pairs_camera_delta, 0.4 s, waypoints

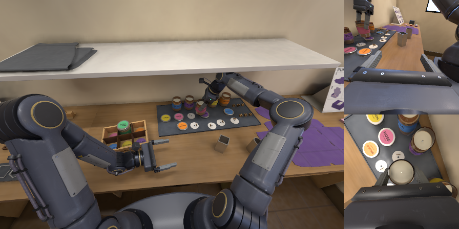R 182 -60 778, -35 56 75, 25 -72 65, 66. L -10 172 569, 95 -10 29, 28 70 -66, 110. Base. Head -8 46. Camera 635, 0 -69 -73

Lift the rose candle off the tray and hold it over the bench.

R: position x=-69 y=+97 z=-103 rotation rx=-1.3 ry=-16.3 rz=-20.1 grip=-10 | L: position x=+0 y=+0 z=+0 | base forward=+0 left=+0 turn_left=+0.0 | head pan=+0.1 tilt=+0.0
